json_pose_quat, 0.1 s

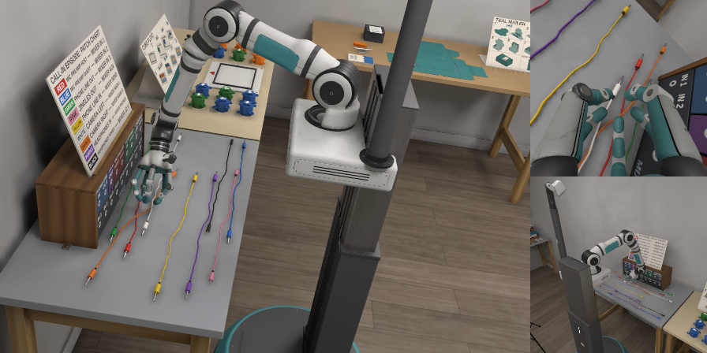R 557 48 75, -1 70 -71, 95 -21 -22, 39, tips 0 -28 147, 26 -8 147, 16 22 147, -16 22 147, -26 -8 146. Camera 221 1493 1169, 0 -84 -55, -99 -8 13
{"arm": {"position": [0.557, 0.048, 0.075], "rotation": [0.310, -0.746, -0.546, -0.222], "gripper": 0.039, "thumb": [0.000, -0.028, 0.147], "index": [0.026, -0.008, 0.147], "middle": [0.016, 0.022, 0.147], "ring": [-0.016, 0.022, 0.147], "little": [-0.026, -0.008, 0.146]}}

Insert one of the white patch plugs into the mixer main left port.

{"arm": {"position": [0.557, 0.077, 0.073], "rotation": [0.313, -0.742, -0.549, -0.223], "index": [0.026, -0.008, 0.146]}}
